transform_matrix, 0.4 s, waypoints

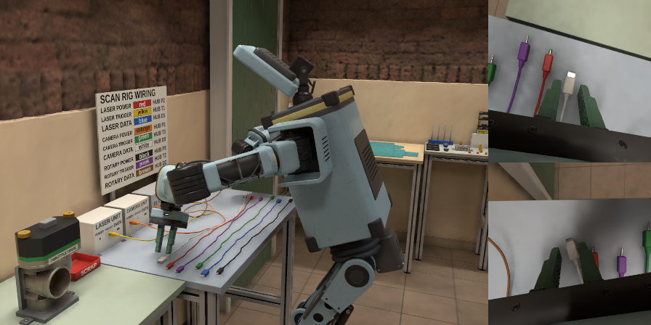R 435 -358 871, 9 -41 -91, -97 -22 1, 26. L 426 363 860, -1 43 -90, 100 3 0, 26. Base. Camera -290 1531 1454, 35 -91 -23, -93 -36 1
right matrix: 0.205 -0.975 0.090 0.435 -0.882 -0.224 -0.414 -0.358 0.424 0.006 -0.906 0.871; gripper: 0.026
left matrix: -0.030 0.999 -0.014 0.426 0.904 0.033 0.425 0.363 0.425 0.000 -0.905 0.860; gripper: 0.026
base: 0.000 0.000 0.000

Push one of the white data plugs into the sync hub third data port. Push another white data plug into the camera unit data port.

right matrix: 0.279 -0.952 0.126 0.432 -0.862 -0.306 -0.403 -0.355 0.422 0.004 -0.906 0.839
left matrix: -0.031 0.999 -0.012 0.425 0.905 0.033 0.425 0.367 0.425 0.002 -0.905 0.837
